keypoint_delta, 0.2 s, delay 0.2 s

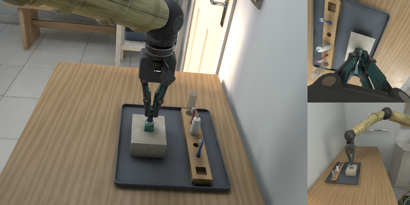R 41 457 641, -1 100 0, -100 -1 -2, 8. Base. Camera 582, 6 57 82, 99 -10 0

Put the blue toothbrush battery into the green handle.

R500526500492500501507500501
